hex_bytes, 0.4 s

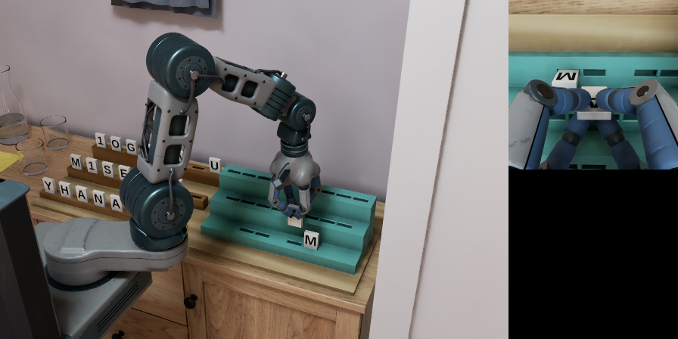R 87 777 1135, 5 100 8, -36 -6 93, 15, tips 0 -17 157, 17 0 156, 0 17 156, -17 0 157. Base. Camera 917, -1 51 86, 100 1 0

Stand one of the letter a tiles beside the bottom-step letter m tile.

80D7F18C2800800800FF1800800800800800800800800800800800800800800800
